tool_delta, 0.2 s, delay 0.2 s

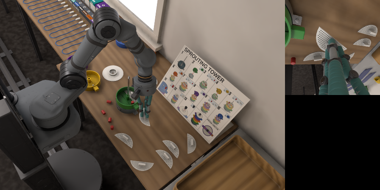R 88 997 630, 8 95 -32, 98 -1 20, 14. Base. Camera 1092, 6 80 60, 100 -8 0

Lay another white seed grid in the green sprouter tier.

R529432470492500473495
